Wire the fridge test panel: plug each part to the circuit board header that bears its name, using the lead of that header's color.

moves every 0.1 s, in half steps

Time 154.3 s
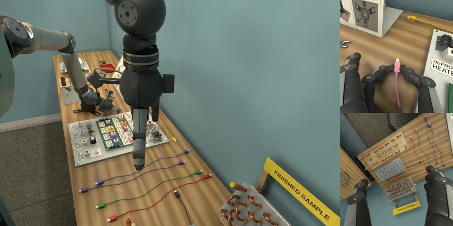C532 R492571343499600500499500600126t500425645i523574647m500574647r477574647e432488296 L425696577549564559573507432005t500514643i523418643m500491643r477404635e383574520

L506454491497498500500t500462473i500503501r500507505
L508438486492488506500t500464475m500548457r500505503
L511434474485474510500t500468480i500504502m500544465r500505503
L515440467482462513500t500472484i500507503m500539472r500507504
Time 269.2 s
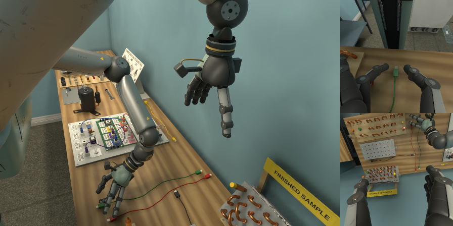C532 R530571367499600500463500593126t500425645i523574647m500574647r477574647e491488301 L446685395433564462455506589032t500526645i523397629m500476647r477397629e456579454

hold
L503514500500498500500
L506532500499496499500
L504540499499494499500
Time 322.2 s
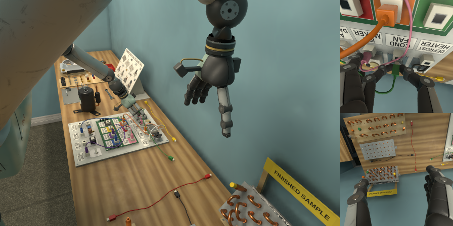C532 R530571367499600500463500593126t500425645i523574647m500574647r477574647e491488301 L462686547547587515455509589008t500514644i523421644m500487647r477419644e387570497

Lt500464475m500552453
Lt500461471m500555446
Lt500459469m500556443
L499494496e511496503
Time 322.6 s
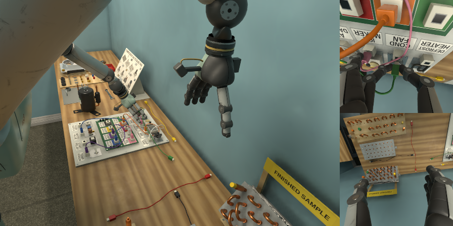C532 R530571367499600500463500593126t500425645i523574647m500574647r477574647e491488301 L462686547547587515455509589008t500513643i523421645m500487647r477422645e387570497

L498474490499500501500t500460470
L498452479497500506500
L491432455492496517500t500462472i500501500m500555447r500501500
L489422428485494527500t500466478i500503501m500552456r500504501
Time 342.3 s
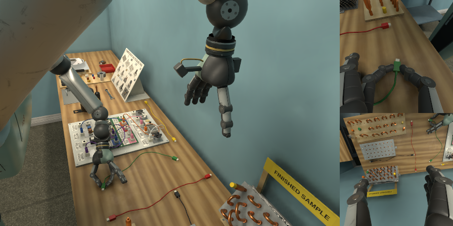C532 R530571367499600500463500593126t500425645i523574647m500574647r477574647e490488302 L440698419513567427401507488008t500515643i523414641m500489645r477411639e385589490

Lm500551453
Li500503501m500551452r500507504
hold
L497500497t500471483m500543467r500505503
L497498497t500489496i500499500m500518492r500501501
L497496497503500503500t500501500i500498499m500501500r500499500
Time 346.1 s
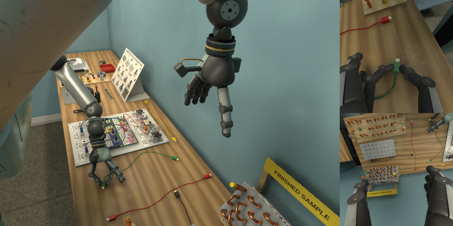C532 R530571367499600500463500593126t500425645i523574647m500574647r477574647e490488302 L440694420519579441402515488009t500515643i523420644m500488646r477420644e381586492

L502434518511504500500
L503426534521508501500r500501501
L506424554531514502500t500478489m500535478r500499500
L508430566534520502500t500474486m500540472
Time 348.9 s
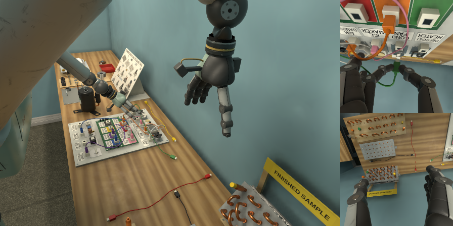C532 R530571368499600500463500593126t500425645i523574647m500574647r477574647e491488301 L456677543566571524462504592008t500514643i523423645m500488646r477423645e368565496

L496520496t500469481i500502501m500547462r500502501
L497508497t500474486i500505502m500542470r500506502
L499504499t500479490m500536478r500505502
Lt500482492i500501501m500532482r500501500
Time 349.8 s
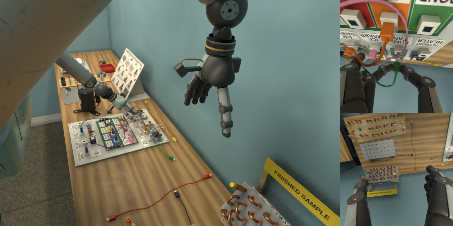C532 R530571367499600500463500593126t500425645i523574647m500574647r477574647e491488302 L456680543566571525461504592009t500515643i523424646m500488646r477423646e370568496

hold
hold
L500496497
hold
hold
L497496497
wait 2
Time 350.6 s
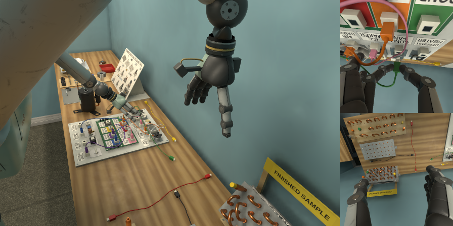C532 R530571367499600500463500593126t500425645i523574647m500574647r477574647e491488302 L456679543566571525461504592009t500515643i523422645m500488646r477423645e370568496

hold
hold
L513498504497500506500
L526498511495500511500
L534500514493502516500t500478489m500535478
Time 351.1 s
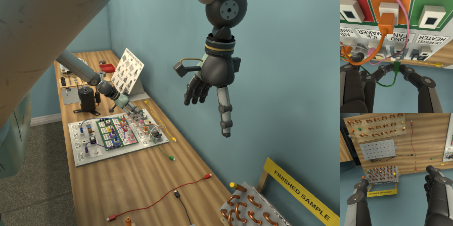C532 R530571367499600500463500593126t500425645i523574647m500574647r477574647e491488302 L459680545562575523461505592009t500515643i523422645m500488646r477423645e372568496

L530504512493502516500t500480491m500532481
L523514508495500511500
L507524501497500506500
L489522495
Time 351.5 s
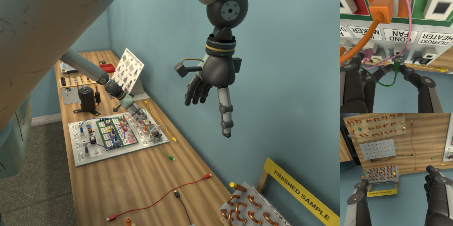C532 R530571367499600500463500593126t500425645i523574647m500574647r477574647e491488302 L463684546557580519462505592009t500515644i523422645m500488646r477423645e379571496

L479510490t500478489m500535478
L484500490t500480491m500532481
hold
L500500497
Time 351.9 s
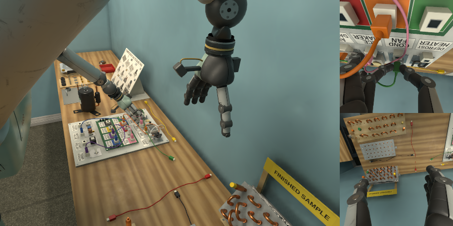C532 R530570367499600500463500593126t500425645i523574647m500574647r477574647e491488301 L460685545557580519462505592009t500515644i523422645m500488646r477423645e378572496

L500504497
L499504499
L499504499
L497506497501498499500
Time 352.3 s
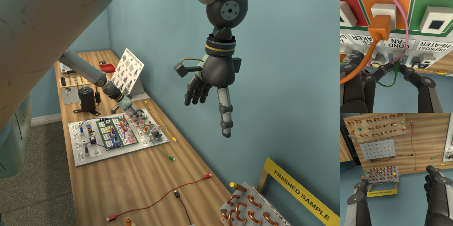C532 R530571367499600500463500593126t500425645i523574647m500574647r477574647e491488302 L460686546557579520462505592009t500515644i523422645m500488646r477423645e379572496

L496510496503498494500t500476487m500538475
L494514494503496489500t500472484m500543469
L493516496500494486500t500468480m500547462
L496516496t500465477m500551456
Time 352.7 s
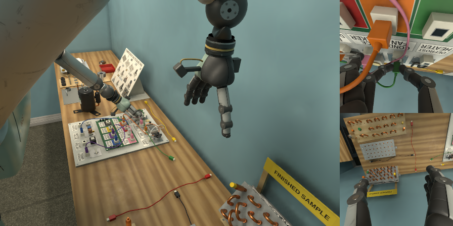C532 R530570367499600500463500593126t500425645i523574647m500574647r477574647e491488302 L460687545563575522459507591008t500514643i523422645m500488646r477423645e377575495

L497514497500498497500t500462474m500553449
Lt500461472m500555445
hold
Lt500462472
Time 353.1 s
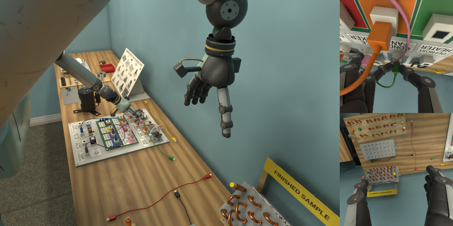C532 R530571367499600500463500593126t500425645i523574647m500574647r477574647e491488302 L460687545564573523459507591008t500513642i523422645m500487646r477423645e377575495

L499512496
L499512496499502504500
L501506496499504510500
L503500497497506517500
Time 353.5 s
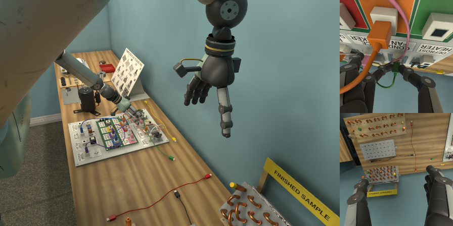C532 R530571367499600500463500593126t500425645i523574647m500574647r477574647e491488302 L460687545561576521460506592008t500513642i523422645m500487646r477423645e378575495

L501498496499506516500
L500498494
hold
L496500493
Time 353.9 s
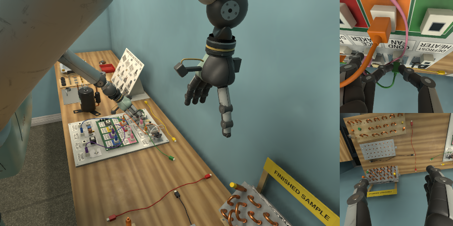C532 R530571367499600500463500593126t500425645i523574647m500574647r477574647e491488302 L460687545558579520462505592008t500513642i523422645m500487646r477423645e378573496

L494502494499500499500
L496506496501500496500
L496508496501498493500
L496510496501496490500
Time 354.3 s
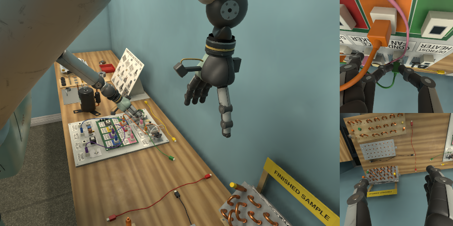C532 R530571367499600500463500593126t500425645i523574647m500574647r477574647e491488302 L460687545561576521461506592008t500513642i523422645m500487646r477423645e378574496

L496512496500496492500
L496512496500496494500
hold
hold
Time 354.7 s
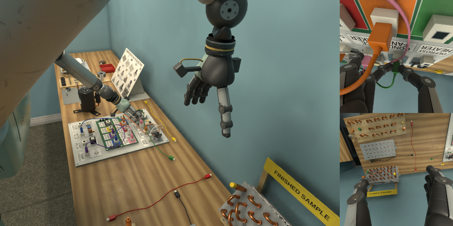C532 R530571367499600500463500593126t500425645i523574647m500574647r477574647e491488302 L460687545564573523459507591007t500512642i523422645m500487646r477422645e377575495

hold
L499506496499504504500
L499502496499506507500
L500498497499506507500
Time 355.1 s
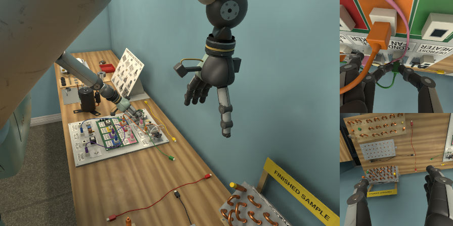C532 R530571367499600500463500593126t500425645i523574647m500574647r477574647e491488302 L460687545563575521461507592007t500512642i523422645m500487646r477422645e377575495

L500496497499506507500
L499496496
hold
hold
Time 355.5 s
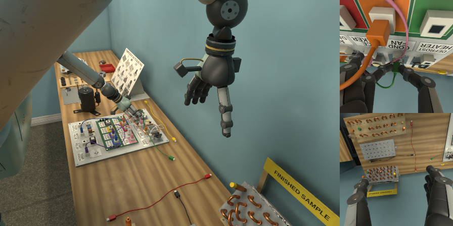C532 R530571367499600500463500593126t500425645i523574647m500574647r477574647e491488302 L460687545561577519463506593007t500512642i523422645m500487646r477422645e378574496

hold
Lt500464475i500501500m500554448
Lt500468480i500503501m500551457r500502501
Lt500473485i500505502m500546466r500505502
Lt500478489i500506503m500540474r500507503
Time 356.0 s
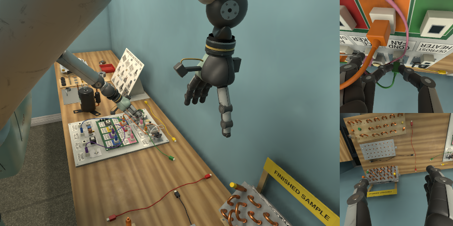C532 R530571367499600500463500593126t500425645i523574647m500574647r477574647e491488302 L460686545561577519463506593008t500513642i523425646m500487646r477424645e377574496

L499500499t500483492i500507503m500533481r500507503
L499502499t500488496i500506502m500525488r500507503
Lt500494498i500502500m500516493r500503501
L499504499t500495499i500497499m500513495r500499500
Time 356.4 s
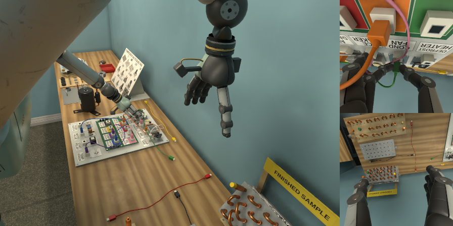C532 R530571367499600500463500593126t500425645i523574647m500574647r477574647e491488302 L460686545561577519463506593010t500515643i523432649m500487647r477428648e378574496

Lt500495499i500494498m500511495r500497499
Lt500496499i500494498m500510496r500496499
Li500494498m500509496r500496498
Lt500496499i500494498m500509497r500496498
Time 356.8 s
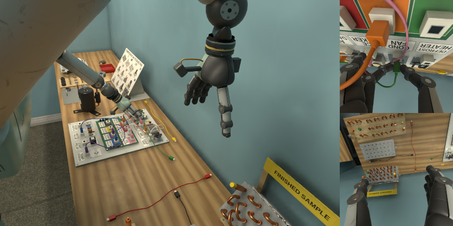C532 R530571367499600500463500593126t500425645i523574647m500574647r477574647e491488302 L460687545561577519463506593011t500516644i523425646m500487646r477424646e378574496

Li500495497m500508497r500495498
Li500495497r500495498
Lt500492498i500494497m500514495r500494497
Lt500478490i500493496m500533481r500493496
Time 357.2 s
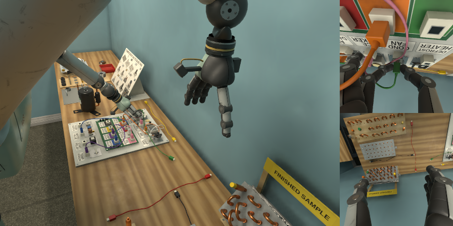C532 R530571367499600500463500593126t500425645i523574647m500574647r477574647e491488302 L460687545561577519463506593011t500516644i523419643m500487646r477419644e378574496

Lt500465478i500496498m500549459r500496497
Lt500459469i500501500m500554445r500501500
Li500504502m500554445r500504502
Lt500461471i500505503r500505503
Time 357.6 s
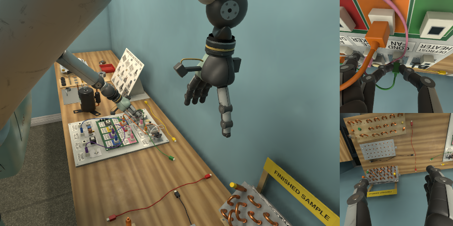C532 R530571367499600500463500593126t500425645i523574647m500574647r477574647e491488302 L460687545561577519463506593008t500513643i523417642m500488646r477417642e378574496

Li500504502r500505503
Li500504502
hold
hold
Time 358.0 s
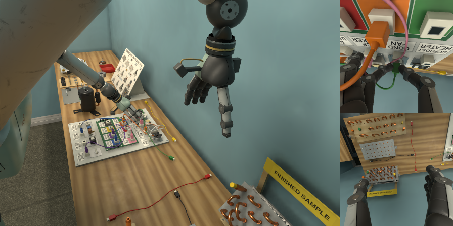C532 R530571367499600500463500593126t500425645i523574647m500574647r477574647e491488302 L460687545561577519463506593008t500513643i523421644m500487646r477421645e378574496

L499504499501500499500
L499508499501498496500
L496512499500498492500
L496516499498500490500
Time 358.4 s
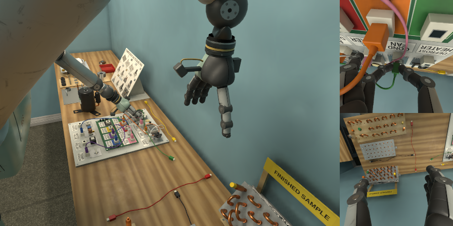C532 R530570367499600500463500593126t500425645i523574647m500574647r477574647e491488302 L460688545565574520463508593008t500513642i523422645m500487646r477421645e378575495

L496518499498500493500
L497520500
L497520500
L499522499
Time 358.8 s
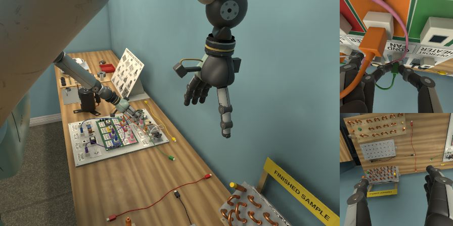C532 R530571367499600500463500593126t500425645i523574647m500574647r477574647e491488302 L459688546567572520463509592007t500511641i523422645m500486646r477421645e378578495

L499522499
hold
hold
Lt500465475r500502501
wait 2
L499522499497498506500
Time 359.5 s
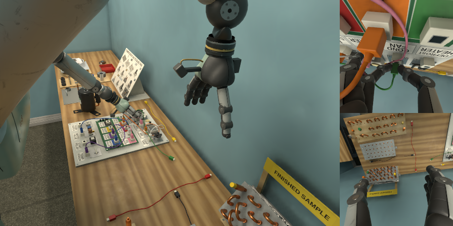C532 R530571367499600500463500593126t500425645i523574647m500574647r477574647e491488302 L459688546567572519463509593007t500511641i523422645m500486646r477420644e378578494

L501524499496498510500
L501524499496496513500
L501526499496496510500
hold
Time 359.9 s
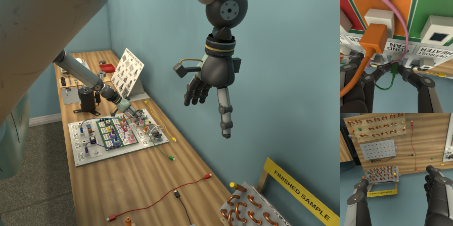C532 R530571366499600500463500593126t500425645i523574647m500574647r477574647e491488302 L460689546563575519461510591007t500510641i523422645m500485646r477420644e380577495

hold
hold
hold
hold
L500526497499498507500
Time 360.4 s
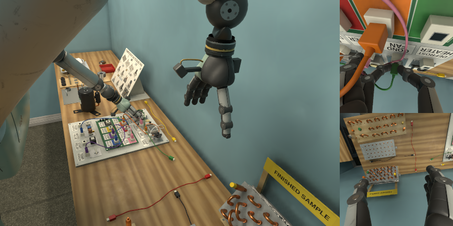C532 R530571366499600500463500593126t500425645i523574647m500574647r477574647e491488302 L460689546563575519461510591007t500510640i523422645m500485646r477420644e380577495

L500528497
L500530497497498506500
L500530497497498506500
L500530497
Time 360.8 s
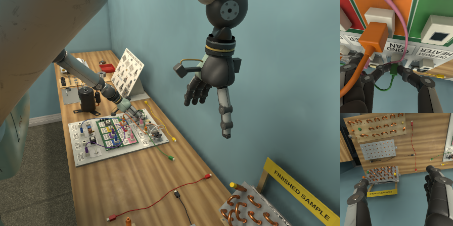C532 R530570366499600500463500593126t500425645i523574647m500574647r477574647e491488302 L460689546561577519460510591007t500509640i523422645m500484646r477420644e381577495

hold
hold
hold
hold
L499518496
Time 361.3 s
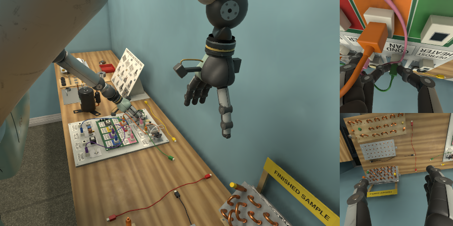C532 R530571366499600500463500593126t500425645i523574647m500574647r477574647e491488302 L460689546561577518460510591007t500509639i523422645m500484646r477420644e381577495

L499510496
L500500497
L500488497
L500476497
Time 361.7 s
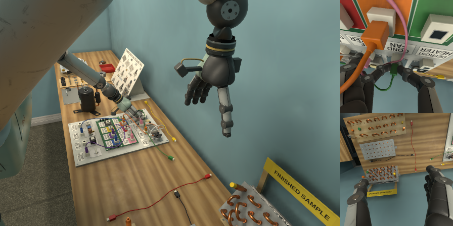C532 R530571368499600500463500593126t500425645i523574647m500574647r477574647e491488302 L460689546560578518460510591007t500509640i523422645m500484646r477420645e379576495

L500460494
L498436487501498501500
L494426472497498509500t500470481i500502501m500556452r500502501
L495424451490492519500t500475486i500505502m500552461r500504501
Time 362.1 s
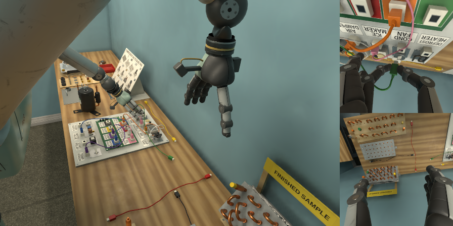C532 R530570367499600500463500593126t500425645i523574647m500574647r477574647e490488301 L459676543556581518457510590007t500509640i523423645m500484647r477422645e373567497

L493434427485484527500t500479490i500507503m500547469r500505502
L492452408479480533500t500480490i500503501m500545471r500503501
L489466400478478534500t500475486i500499500m500549464r500499500
L487480396476478533500t500471482i500497499m500552457r500498499e530492507
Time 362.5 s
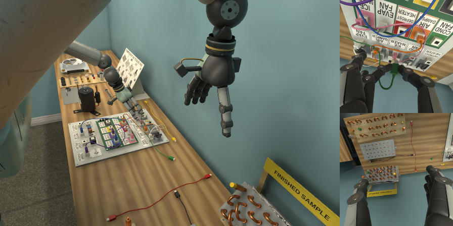C532 R530571367499600500463500593126t500425645i523574647m500574647r477574647e491488302 L457667523534593512442511581008t500511641i523426647m500485647r477425646e369560497

L486490391474478533500t500467478i500497499m500555449r500498499
L486496391474478530500t500464474i500498499m500557442r500498499
L486502391474476530500t500465474i500498499
L487504393472476529500m500558442
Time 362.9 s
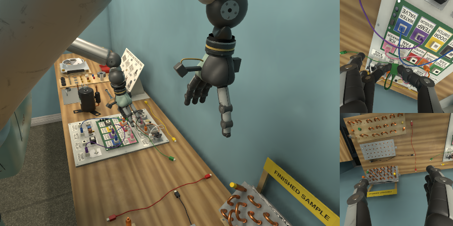C532 R530571367499600500463500593126t500425645i523574647m500574647r477574647e491488302 L454666500512599498427511567007t500510641i523423646m500485647r477423646e377560498

L486508391472478526500t500466475
L486508391472478523500
L484506393471476522500t500470480i500501500m500556449r500501500
L484508393471478519500t500474485i500502501m500552459r500502501
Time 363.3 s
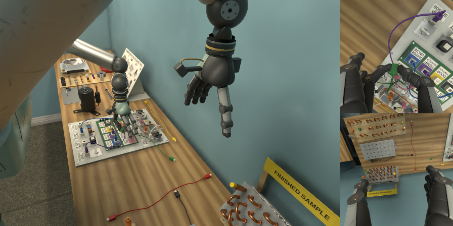C532 R530571367499600500463500593126t500425645i523574647m500574647r477574647e490488302 L451668480500598481416510553007t500510641i523423645m500485647r477423646e385564498

L484510393471478519500t500479489i500503501m500547467r500503501
L484512396471478516500t500484493m500540475
L486516394470478513500t500486494i500501500m500536479r500501500e515520496
L484520396472478512500t500483492i500498499m500539476r500498499
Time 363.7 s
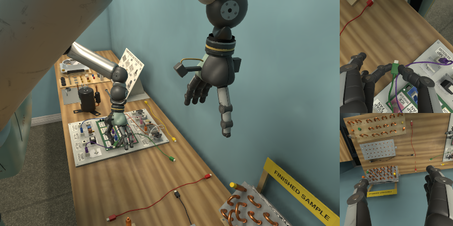C532 R530571367499600500463500593126t500425645i523574647m500574647r477574647e490488302 L447672454493590457406509534009t500512642i523426646m500485647r477426646e389569497

L484522398473478510500t500482491r500497499
L484528398475478509500t500477488i500497499m500544470
L484532401477478506500t500473484m500549463
L484540401483478503500t500477487i500499500m500544470
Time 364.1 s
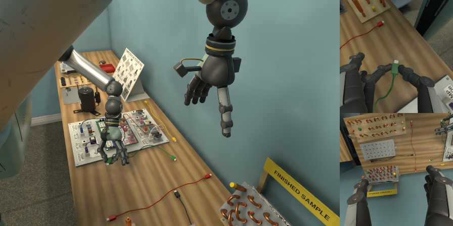C532 R530571367499600500463500593126t500425645i523574647m500574647r477574647e490488302 L444678432496581441402508517008t500511642i523423645m500485647r477423645e389576495

L484546407490478502500t500473484m500548463
L489552425497484500500t500470480m500552456
L491554444499492499500t500467477m500555449
L494548466t500464473m500557442r500499500
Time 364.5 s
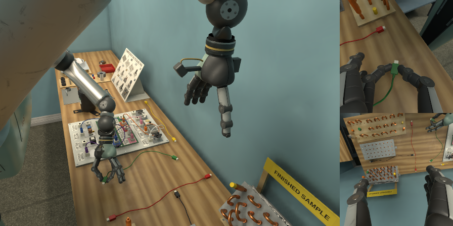C532 R530571367499600500463500593126t500425645i523574647m500574647r477574647e490488302 L442690417502579438401507507007t500511642i523423645m500485647r477423645e389585492

L498540484t500466476m500556446r500500499
L500530494t500471481i500503501m500553455r500503501e515512493
L497522497t500476486i500506502m500549463r500507503
L499514499t500480490i500507502m500543472
